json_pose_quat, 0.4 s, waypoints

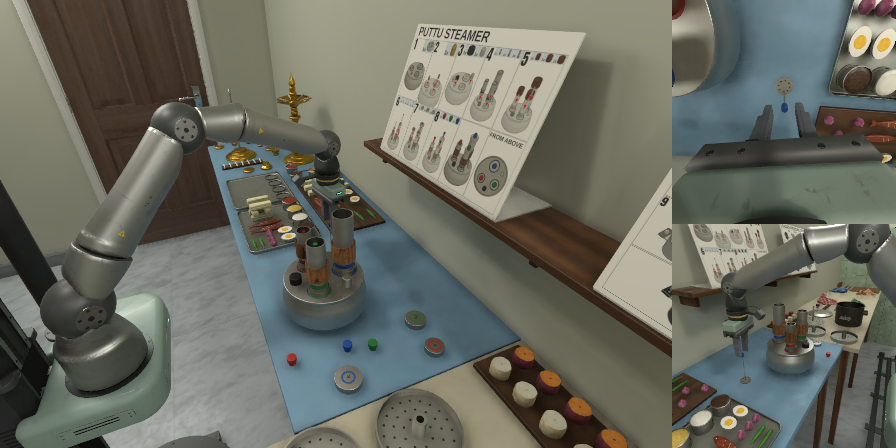R 618 208 973, 0 0 -100, -18 98 0, 31. Base. Camera 320 -647 1510, 30 80 -52, 93 -37 -4
{"arm": {"position": [0.618, 0.208, 0.973], "rotation": [0.000, -0.091, 0.996, 0.000], "gripper": 0.031}, "base": [0.000, 0.000, 0.000]}

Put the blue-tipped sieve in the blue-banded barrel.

{"arm": {"position": [0.618, 0.208, 0.966]}}
